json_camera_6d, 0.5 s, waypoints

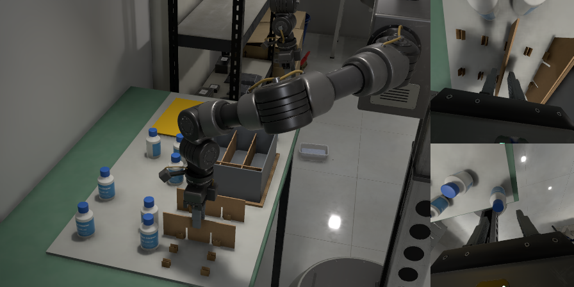R 273 -227 1987, 18 87 46, 29 -49 82, 59. L -42 193 1411, -2 85 52, 26 -50 83, 25. Base. Camera 1824, 2 -85 -52
{"right": {"position": [0.273, -0.227, 1.987], "rotation": [-0.939, 0.013, 0.342, 0.291, -0.494, 0.819], "gripper": 0.059}, "left": {"position": [-0.042, 0.193, 1.411], "rotation": [-0.965, -0.156, 0.210, 0.261, -0.500, 0.826], "gripper": 0.025}, "base": [0.000, 0.000, 0.000]}

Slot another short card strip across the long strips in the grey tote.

{"right": {"position": [0.273, -0.227, 1.987], "rotation": [-0.939, 0.014, 0.342, 0.291, -0.494, 0.819], "gripper": 0.059}, "left": {"position": [-0.042, 0.200, 1.416], "rotation": [-0.965, -0.155, 0.212, 0.262, -0.500, 0.826], "gripper": 0.000}, "base": [0.000, 0.000, 0.000]}
